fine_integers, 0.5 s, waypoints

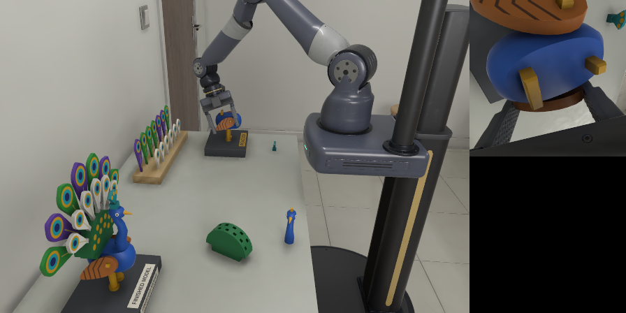R 439 -173 864, -35 27 -90, -94 -15 32, 76. Base. Camera 296 1065 1392, 8 -88 -46, -100 -9 0
43907,-17264,86369,22571,-20217,-7030,7615,0,0,0

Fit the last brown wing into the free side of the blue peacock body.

43908,-17184,86405,22552,-20209,-7004,8815,-1,12,6
